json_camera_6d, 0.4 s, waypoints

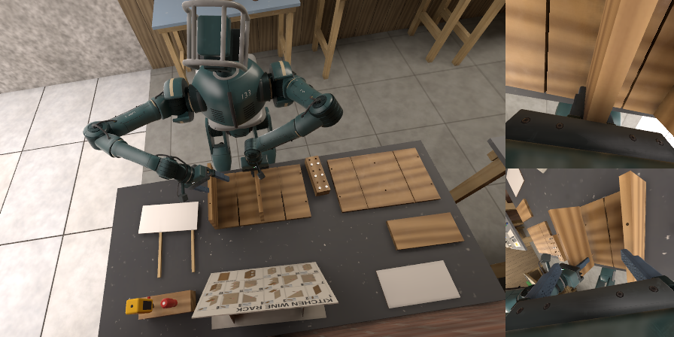R -143 62 1008, 68 30 67, -73 40 56, 110. L 17 24 1162, 9 48 87, -99 13 2, 16. Base. Camera 1105, -8 -48 -87
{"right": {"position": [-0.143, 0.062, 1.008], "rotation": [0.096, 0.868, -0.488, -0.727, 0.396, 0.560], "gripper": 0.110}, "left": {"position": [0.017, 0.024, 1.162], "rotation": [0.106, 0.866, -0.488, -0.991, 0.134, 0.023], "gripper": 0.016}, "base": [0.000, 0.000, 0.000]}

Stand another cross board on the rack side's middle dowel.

{"right": {"position": [-0.143, 0.062, 1.008], "rotation": [0.097, 0.868, -0.488, -0.727, 0.396, 0.560], "gripper": 0.110}, "left": {"position": [0.017, 0.029, 1.170], "rotation": [0.106, 0.863, -0.494, -0.991, 0.135, 0.023], "gripper": 0.000}, "base": [0.000, 0.000, 0.000]}
